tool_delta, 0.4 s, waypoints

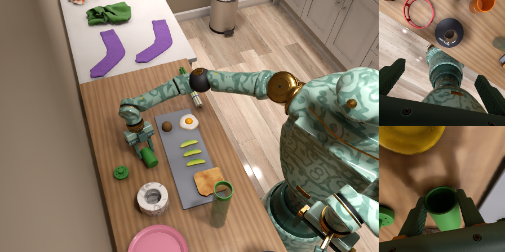R -171 1171 719, 23 91 -35, 84 0 54, 46. L 319 832 256, 0 100 0, -65 0 76, 110. Base. Camera 1196, 1 81 59, 100 -1 0

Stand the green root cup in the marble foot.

R472497467494509485494 L500500500 B500500500
